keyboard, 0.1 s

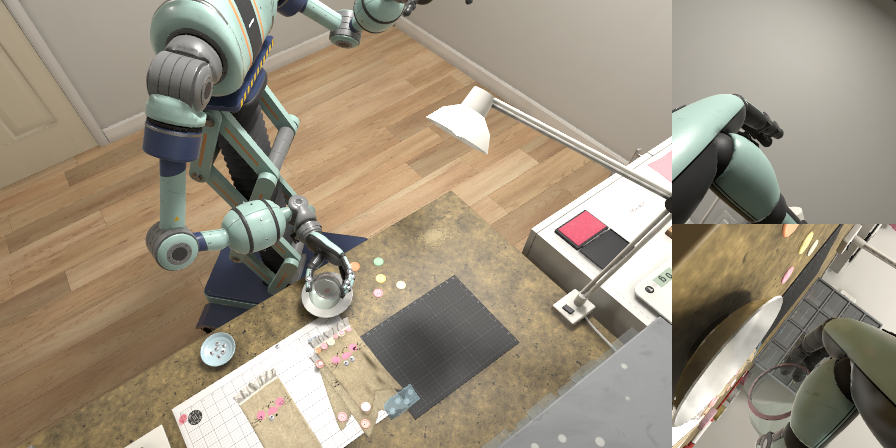R -113 962 542, -15 9 -98, 98 17 -13, 63, tips 15 10 125, 21 87 125, 4 89 125, -13 86 122. L 155 489 924, -15 -5 -99, -91 39 12, 96, tips 15 12 123, 21 -106 124, 4 -106 125, -13 -107 122. Camera 1044, -7 79 60, 100 9 0

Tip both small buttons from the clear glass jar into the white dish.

R> w1 k1 j1 x15
